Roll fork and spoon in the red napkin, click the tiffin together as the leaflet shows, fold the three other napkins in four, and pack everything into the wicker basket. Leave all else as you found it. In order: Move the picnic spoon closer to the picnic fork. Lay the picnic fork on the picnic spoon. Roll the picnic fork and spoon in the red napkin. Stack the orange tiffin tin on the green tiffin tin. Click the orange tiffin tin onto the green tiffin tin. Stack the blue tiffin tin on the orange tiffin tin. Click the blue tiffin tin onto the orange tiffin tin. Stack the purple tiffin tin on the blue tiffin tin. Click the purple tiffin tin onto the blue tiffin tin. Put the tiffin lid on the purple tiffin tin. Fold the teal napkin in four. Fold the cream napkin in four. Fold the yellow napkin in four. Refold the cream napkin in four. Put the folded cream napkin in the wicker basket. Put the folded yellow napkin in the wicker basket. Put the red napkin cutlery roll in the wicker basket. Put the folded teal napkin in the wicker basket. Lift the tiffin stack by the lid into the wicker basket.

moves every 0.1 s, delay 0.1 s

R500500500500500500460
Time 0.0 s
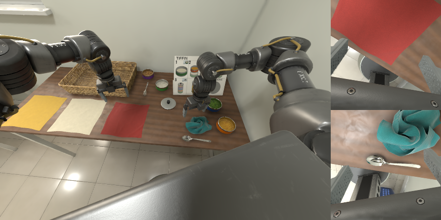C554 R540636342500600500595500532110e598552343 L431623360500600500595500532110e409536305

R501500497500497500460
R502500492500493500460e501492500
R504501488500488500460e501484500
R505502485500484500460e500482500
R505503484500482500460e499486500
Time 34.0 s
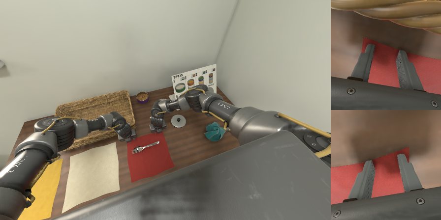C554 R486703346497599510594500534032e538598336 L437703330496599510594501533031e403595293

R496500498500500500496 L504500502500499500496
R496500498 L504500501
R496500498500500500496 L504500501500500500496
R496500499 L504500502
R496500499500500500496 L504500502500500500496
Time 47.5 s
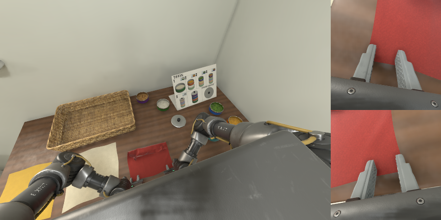C554 R507703287480581556594501533031e549624317 L453703269480581556594500533031e404622269

hold
R500501500
hold
R500502499
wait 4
R500501499499500500496 L500502500500500500496
R499501499 L501501500
R498502499 L502501500
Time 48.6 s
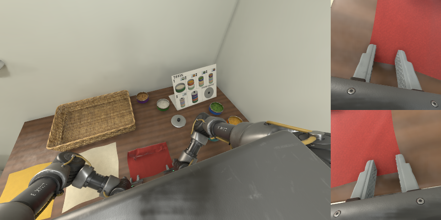C554 R507703287480581556594500533029e549624317 L453703269480580556594500533031e404623269

R497502499499500500496 L503501501
R496501499 L503501501499500500496
R497501499500500500496 L503501501
R497502499 L503501501500500500496
R496502499499499500496 L503501502
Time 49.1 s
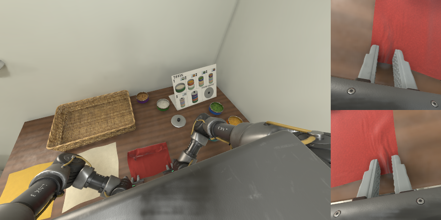C554 R505703286480581556594500533019e549624316 L454703269480581555594500534023e404623268

R496501499 L503501502500500500496
R497501500499500500496 L503501502
R497501500 L502501501499500499496
R497502499500500500497 L502502501
R497502499 L502501501500500500497
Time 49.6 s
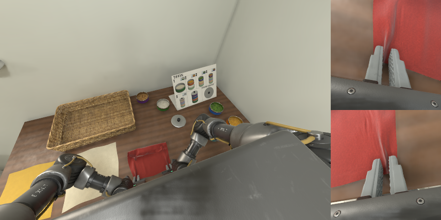C554 R504703286480581555594500533011e549625315 L456703270480581555594500534011e404624268

R498502500500500500497
R499501500 L501501501500500500497
hold
R500502500 L500501501
R500502500499500500497
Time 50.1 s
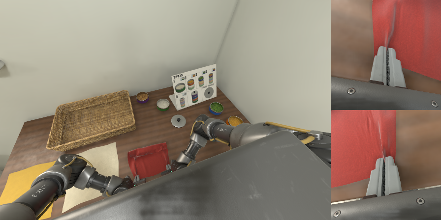C554 R503703285480581556594500533002e548625315 L456703270480581556594500534002e405624268

hold
hold
R500502500500500500505
hold
L500502501
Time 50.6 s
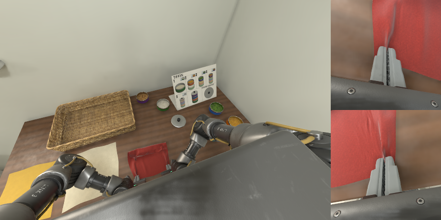C554 R503703285480581556595501533002e548625315 L456703270480581556594500534002e405624268

hold
hold
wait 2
R500493502499499499500 L500493501
R499484504 L500484502499501500500
R497476508 L498475505
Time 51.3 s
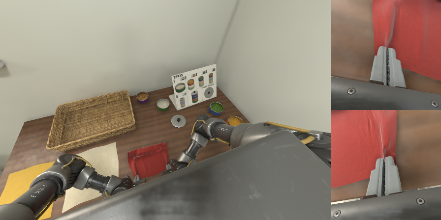C554 R503701286481581555594500533002e550625315 L456701270480581555594500534002e404624267

R496472512499500500500 L497471509499500499500
R494472517 L495472515499500499500
R492475521499500499500 L493476521
R491479524498499499500 L492480524498500499500
R490482525496500499500 L491482526496500498500
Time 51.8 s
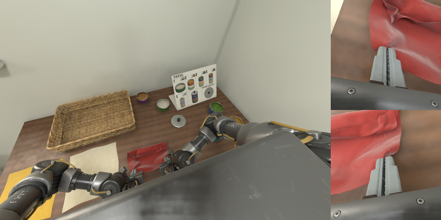C554 R500687294482583553594499533002e563624317 L454687278481582554594500533002e393621262

R489484526495500499500 L491484527495500498500
R489486527495500498500 L491486527494500498500
R488489528494499498500 L491489528494500498500
R488492528494500498500 L491491530494501497500
R489496527493500498500 L492496529493501497500
